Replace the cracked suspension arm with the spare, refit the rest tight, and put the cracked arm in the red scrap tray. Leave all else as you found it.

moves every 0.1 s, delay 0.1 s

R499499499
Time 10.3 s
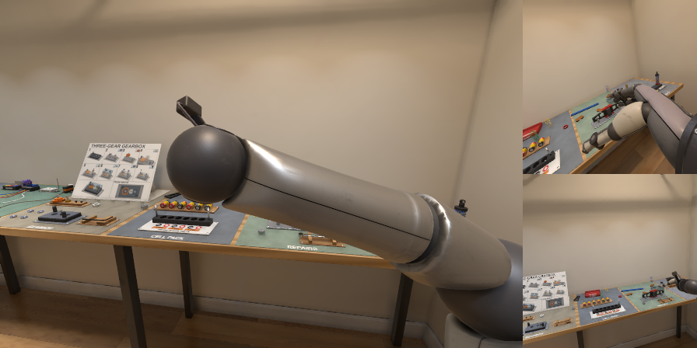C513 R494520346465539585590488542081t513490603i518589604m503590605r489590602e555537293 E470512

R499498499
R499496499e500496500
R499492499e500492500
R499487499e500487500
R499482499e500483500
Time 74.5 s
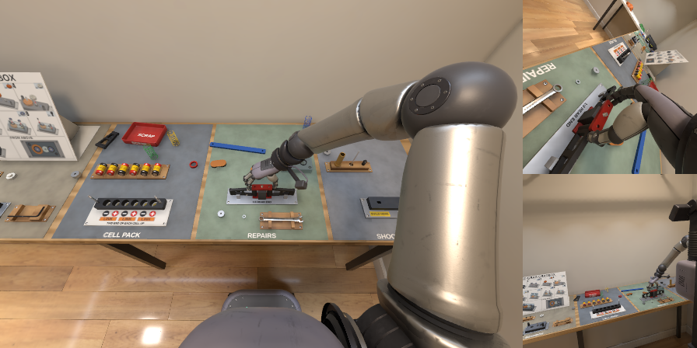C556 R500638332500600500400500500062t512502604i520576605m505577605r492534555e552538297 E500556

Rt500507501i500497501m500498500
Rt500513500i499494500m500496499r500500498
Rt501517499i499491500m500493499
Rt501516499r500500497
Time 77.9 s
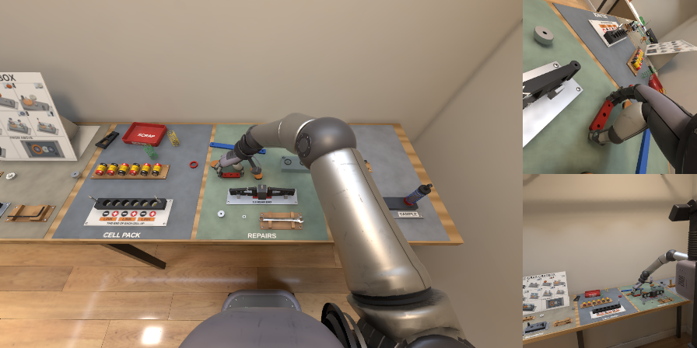C556 R473653352500600500400500501059t513504604i520576605m505576605r492536547e525563305 E500556

hold
Rt500508500i500496500m500496500
Rt500499500i500499500m501500500
Rt500498500i500502500m500502500
Rt500498500i500503500m500503500
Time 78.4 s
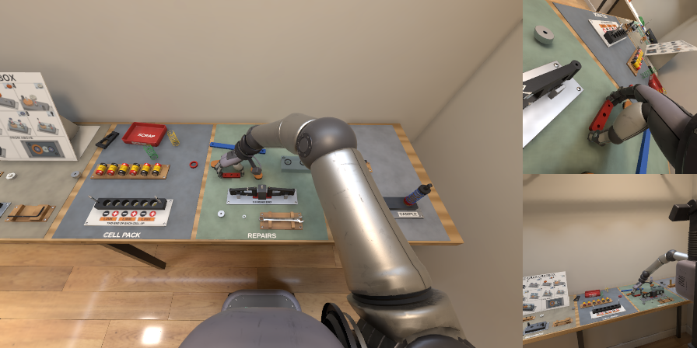C556 R473653352500600500400500501062t512503604i520576605m505577605r492536547e526563305 E500556

Rt500497500i500504500m500504500
Rt500492500i500508500m500509500r500499502
Ri500506500m500510500r500499504
Rt500495500i500503500m500510500r500499504
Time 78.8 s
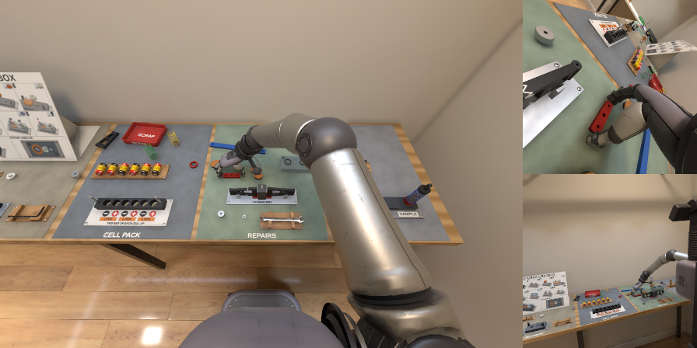C556 R473653352500600500400500501073t512497604i520583605m505582605r492535548e526563306 E500556

Rm500507500r500499505
Rr500499505
Rm501502500
R499498499m501500500
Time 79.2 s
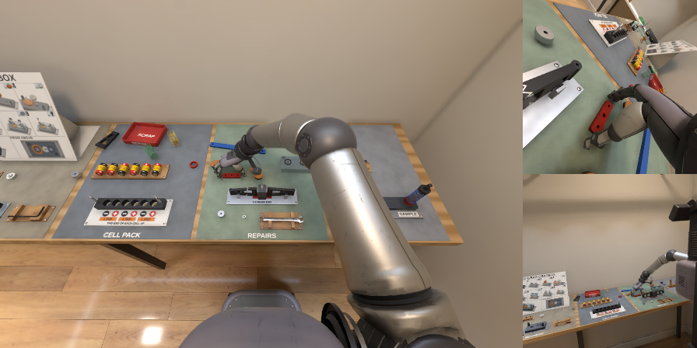C556 R473653352500600500400500501081t512494604i520584605m505590605r492534554e526563305 E500556

R499495499m501499500
R500489499m500498500
R500484499m500495500
R500481500
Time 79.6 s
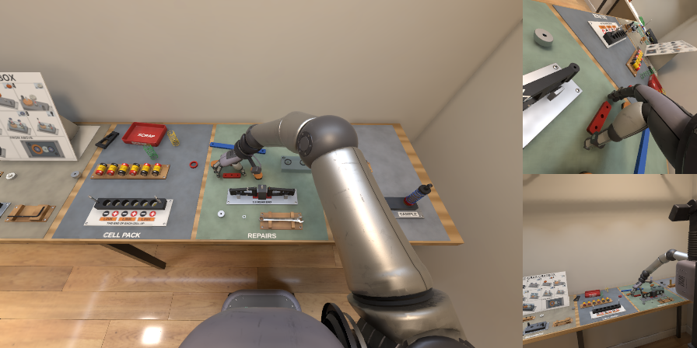C556 R473651352500600500400500501080t512494604i520584605m506589605r492534555e526562305 E500556

R500483500
R500488499
R499492499
R499496499
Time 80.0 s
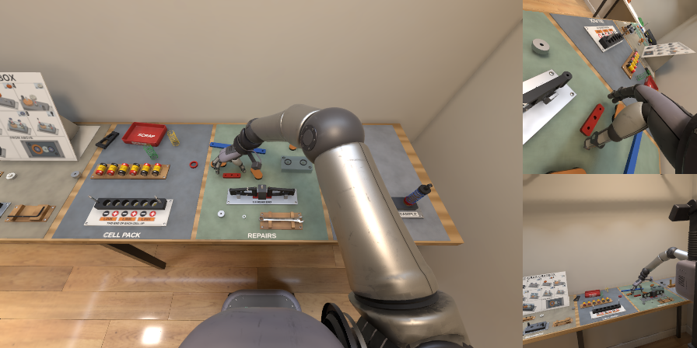C556 R473647352500600500400500501079t512494604i520584605m506585605r492534555e526558305 E500556

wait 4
R500499499
hold
hold
R501497499500501500500t500509500i500491500m499491500
R501494498500504500500t500513500i500488500m499488500
R502486495500512500500i500489500m500488500
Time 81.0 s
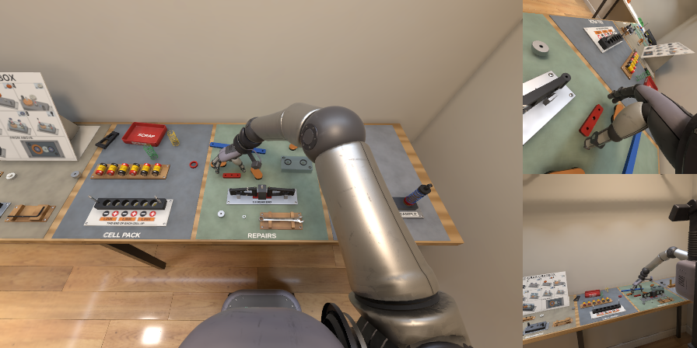C556 R473646352500600500400500501075t512495605i520582606m506583605r492534555e526557304 E500556

R504477492500519500500t500511500i500489500m500488500
R505469489500527500500t500513500i500488500m500488500e507455484
R507467487500532500500t500513500i500489500m500488500e506452480
R508472485500535500500t500503500i500499500m500499500e506457479
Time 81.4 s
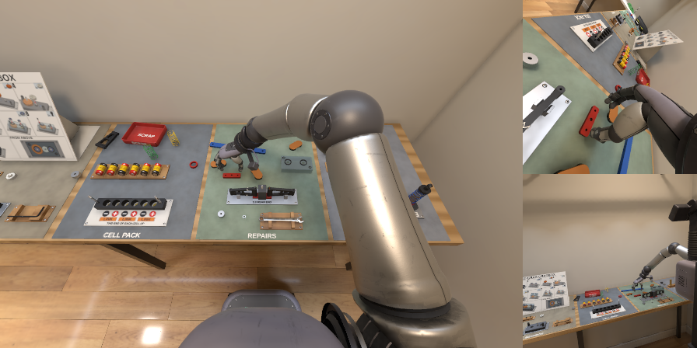C556 R474640350500600500402500519045t512510605i520567606m505568605r492534555e528548302 E500556

R510480483500535500500t501507499i500497499m500497499r500500499
R510489482500535500500t500503500i500497500m500497500r499500500
R511495481500535500500t500504499
R511498481500536500500t500501500m500498500r500500501
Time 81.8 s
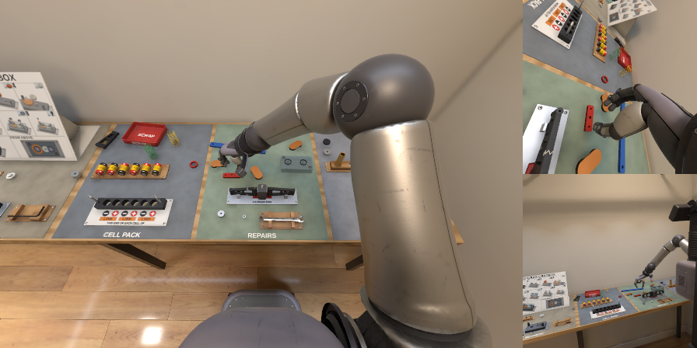C556 R477632346500600500418500557030t513519604i520561605m505562605r492534555e531535296 E500556

R511499481500536499500t500503500m500499500e512492496
R511499481500536499500t501508499i500496499m500497499r500501498e507494497
R511499481500535499500t500501500i500498500m500499500r500501500e501495496
R511500481500535500500t500497500i500501500e495495496
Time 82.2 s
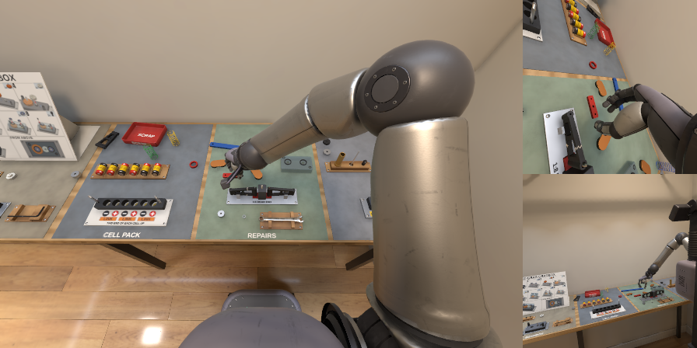C556 R481632339500600500448500585024t513522604i520559605m505559605r492534555e535532294 E500556

R511500482500534500500i500502501r500500501
R510504484500530500500i500501500
R508509487500525499500
R505517491500516499500
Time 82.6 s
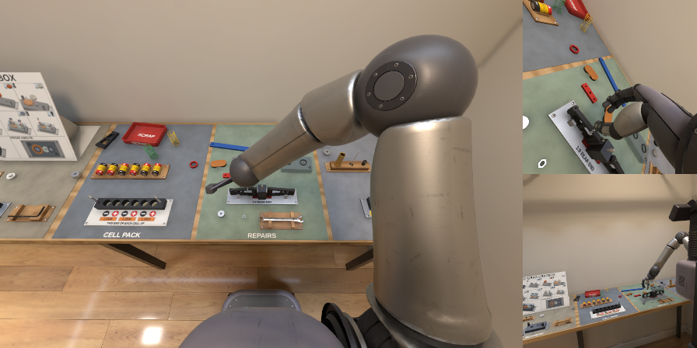C556 R485632334499600500485500599026t513520604i520559606m505558605r491534555e533530293 E500556

R502523495500509500500
R500523498
R500519499
R500512500
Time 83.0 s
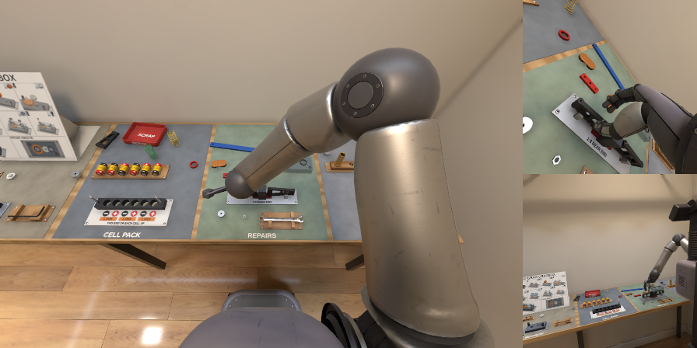C556 R486639331500600500500500600026t513520604i520558605m505558605r491534555e530534295 E500556

R500507500
hold
hold
R499500499
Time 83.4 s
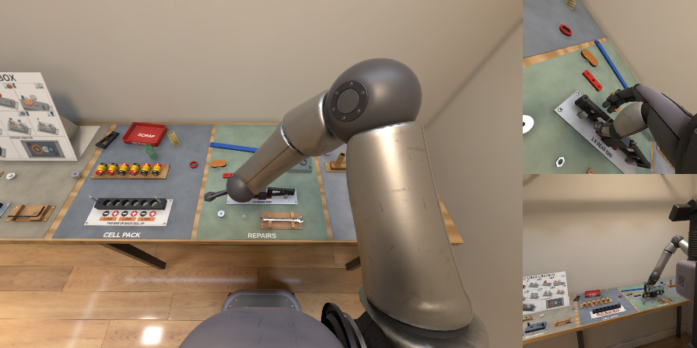C556 R486642332499600500500500600026t513520604i520558605m505558605r491534555e529537296 E500556

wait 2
Rt500504500i500495500m500496500
hold
Rt500504500i500495500m500496500
Rt500504500i500495500m500496500
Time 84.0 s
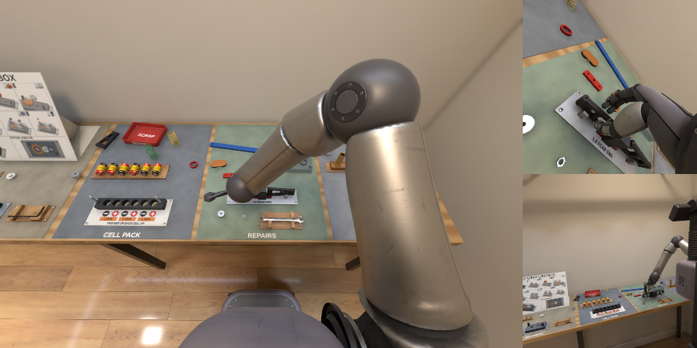C556 R486642331499600500500500600021t513522604i520555605m505556605r491534555e529537297 E500556

Ri500495500m500496500
Rt500503500i500495500m500496500
Rt500503500i500494500m500496500
Rt500503500i500494500m500496500
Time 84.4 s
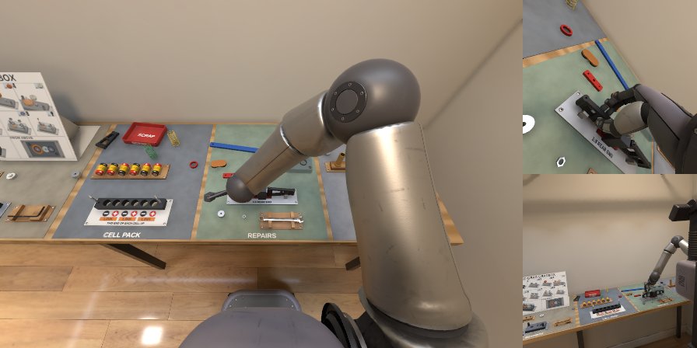C556 R486642331499600500500500600013t513526604i520550605m505551605r491534555e529537297 E500556

Rt500504500i500497500m500496500
Ri500500499m500495500
Rt500504500m500495500
Rt500504499i499494498m500498499
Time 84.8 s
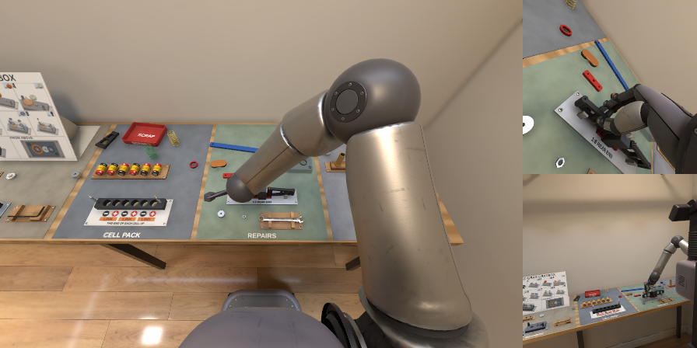C556 R486642331499600500500500600006t513529604i520547606m505547605r491534555e529537296 E500556

Rt501511496i498490497m500495496r500500498
Rt502518492i497487496m499491494
Rt502519492r500500498
Rt502519492i497487495m499491495r500500498
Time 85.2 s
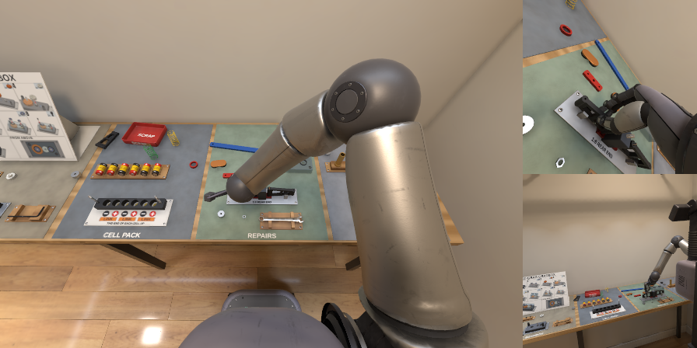C556 R486642331499600500500500600003t513530604i520546606m505546605r491534554e529537296 E500556

R500497499r500500498
R499494499500500499500r500500498
R499490498r500500498
R498486498
R498482498m499491496r500500498
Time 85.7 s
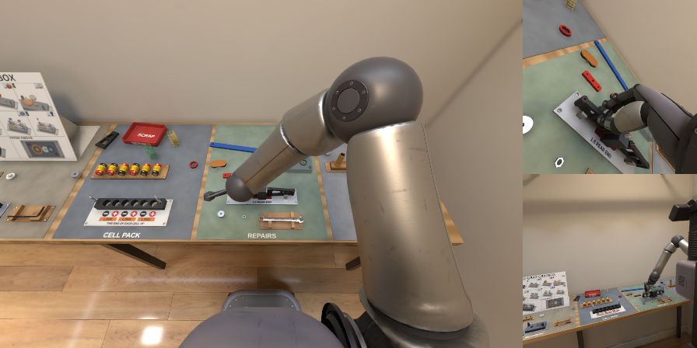C556 R486641331500600500500500600003t513530604i522545606m505546604r491534551e529536296 E500556

R499478499
R499474500
R500472500r500501498
R505473502502502499500
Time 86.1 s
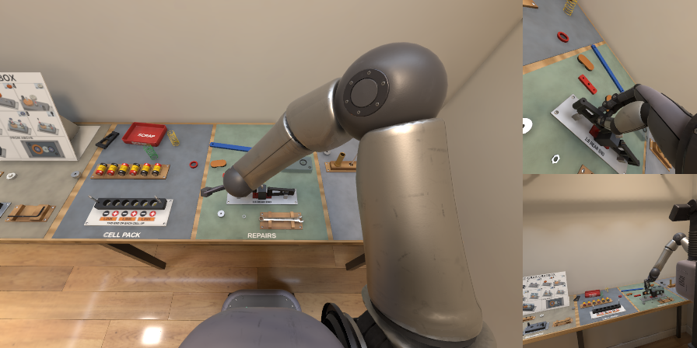C556 R486634331500600500500500600003t512530604i522544606m505546605r491534549e530531293 E500556

R514477506504503499500
R527482513506506498500
R540488520509508497500t504520492r500501499
R549492524511510496500
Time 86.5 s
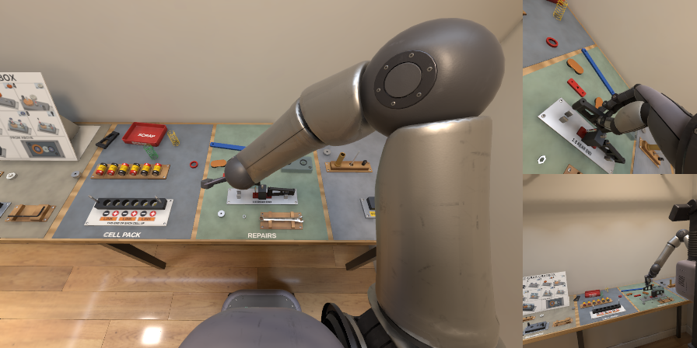C556 R490626333501600504503496600003t512530604i522544605m505546605r491535548e534526289 E500556

R553494526512510496500
R555495527513511496500e522502502
R556495527513511496500
R556496527513511496500
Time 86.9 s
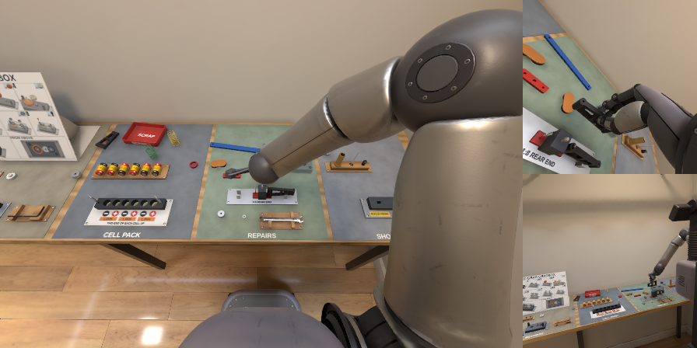C556 R507624342506598516514483598003t512530604i522544605m505546605r491536547e540525288 E500556

R556495527513511496500
R555496527513511496500
R555496527512510496500
R555497527511509496500
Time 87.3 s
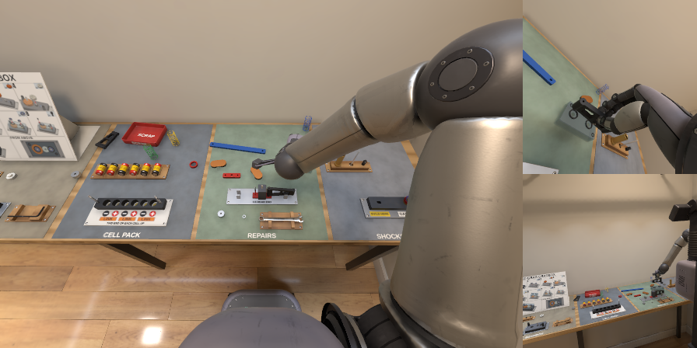C556 R526622352513595529525468591003t512530604i522544605m505546605r491536547e547527289 E500556

R556497527511509496500t505520491i495488495
R556497527510508497500
R555498527509508497500e524515505
R555498528509507497500
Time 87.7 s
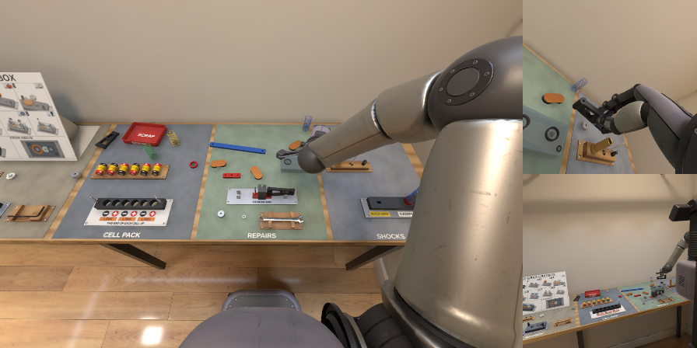C556 R545622362521590539533456584003t513530604i521544606m505546605r491536547e553530291 E500556

R556498528509507497500
R556498528509507497500
R556498527509508497500
R553498526509507497500
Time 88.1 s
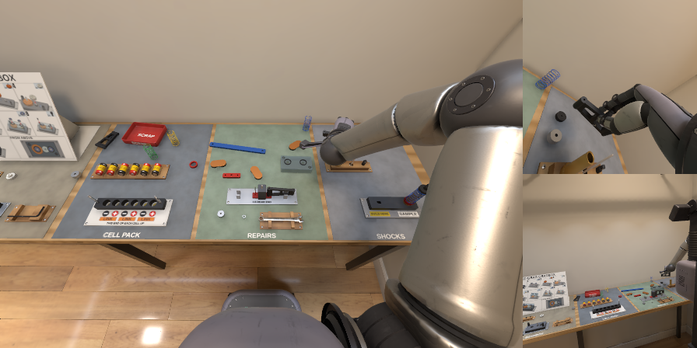C556 R564621372527585546538447576003t514530604i521545606m505546605r491536547e560536293 E500556

R549498524508507497500
R539498519506505498500
R526498513504504499500
R513498507503502499500
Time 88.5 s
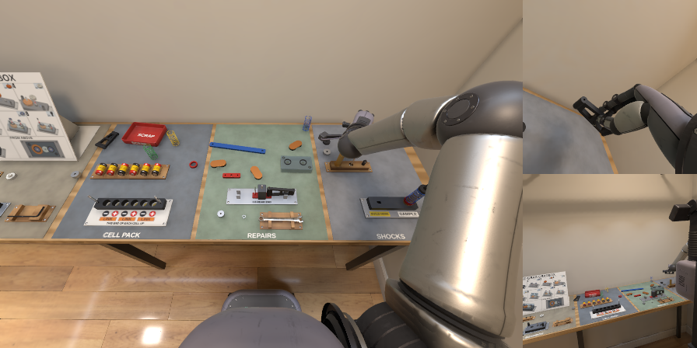C556 R581621381533580551542440568003t514530604i521545606m505546605r491536547e565542295 E500556

R505498502t503519492m500491495
hold
hold
hold
